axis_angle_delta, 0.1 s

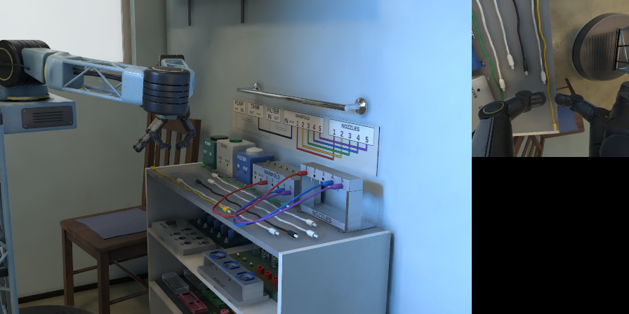R 527 -17 124, 0 0 -100, -98 21 0, 14, tips 0 -20 158, 30 125 157, 0 18 160, -30 122 159. Camera -270 -1702 491, 52 83 -21, 85 -53 0

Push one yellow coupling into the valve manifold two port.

position: 0.5 5.5 -1.1; rotation: 0.08 0.06 1.00 5.4; gripper: 1.4; thumb: 0.0 0.0 0.0; index: 0.0 0.0 0.0; middle: 0.0 0.0 0.0; ring: 0.0 0.3 -0.3
